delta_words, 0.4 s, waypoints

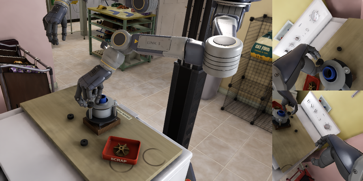R -313 294 923, 0 100 0, -30 0 -96, 46, tips 15 17 124, 23 77 125, 6 77 125, -10 40 66, -22 39 59. L -131 419 641, 0 100 0, 88 0 48, 29, tips 15 -25 124, 24 -69 125, 6 -68 125, -10 -40 64, -22 -40 56. Base. Camera 567, 4 49 87, 100 -7 0

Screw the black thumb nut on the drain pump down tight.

R right 0 open 1t500500500i500500500m500501500r500500500l500500500 L left 2 down 3 ccw 50 open 1t499500500i500500500m500500501r500500502l500500502 B500500500
